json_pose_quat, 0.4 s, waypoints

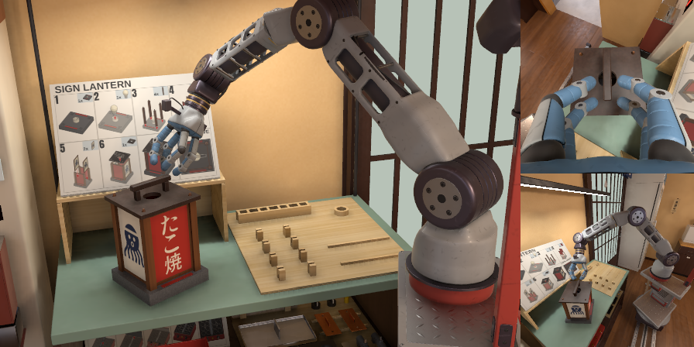R 898 -224 1101, 38 51 -77, 80 -59 0, 30, tips 18 -23 146, 18 23 147, -18 23 146, -18 -23 146. Base. Camera 371 1147 1621, 20 -91 -36, -98 -20 -3
{"arm": {"position": [0.898, -0.224, 1.101], "rotation": [0.152, -0.841, -0.424, -0.300], "gripper": 0.030, "thumb": [0.018, -0.023, 0.146], "index": [0.018, 0.023, 0.147], "middle": [-0.018, 0.023, 0.146], "ring": [-0.018, -0.023, 0.146]}, "base": [0.000, 0.000, 0.000]}

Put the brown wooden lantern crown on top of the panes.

{"arm": {"position": [0.876, -0.253, 1.188], "rotation": [0.153, -0.841, -0.424, -0.300], "gripper": 0.050, "thumb": [0.018, -0.033, 0.146], "index": [0.018, 0.032, 0.147], "middle": [-0.018, 0.033, 0.146], "ring": [-0.018, -0.033, 0.146]}}
